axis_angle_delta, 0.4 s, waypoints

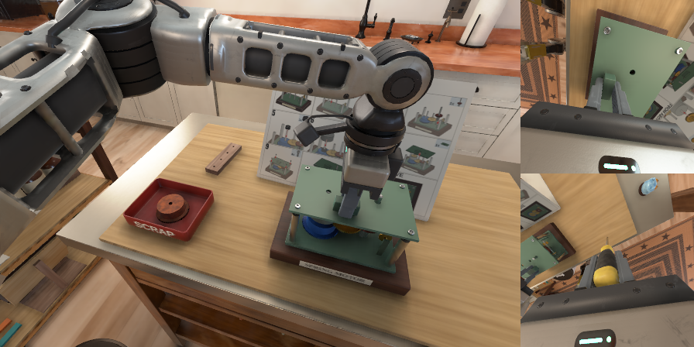R 403 -366 327, 2 -1 -100, -25 -97 1, 29. L 421 -25 159, 0 0 -100, 100 2 0, 18. Base. Head 18 41. Camera 121 26 460, 72 24 -66, 31 -95 0

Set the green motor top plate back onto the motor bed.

right position: -0.1 0.0 0.1; gripper: 1.9
left position: 0.0 0.0 0.0; rotation: -0.24 -0.97 0.00 0.6; gripper: 0.0
base: 0.0 0.0 0.0
